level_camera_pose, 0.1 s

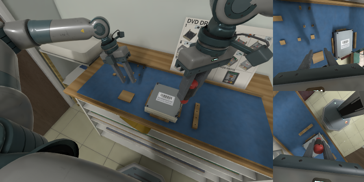R 165 311 247, 0 100 0, -93 0 -36, 32. L -43 430 431, 37 92 -16, 84 -40 -38, 50. Camera 509, 0 77 64, 100 0 0
R541578312500600500407500464032 L489608358537592484584460462050

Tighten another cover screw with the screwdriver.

R542579312500600501405499532023
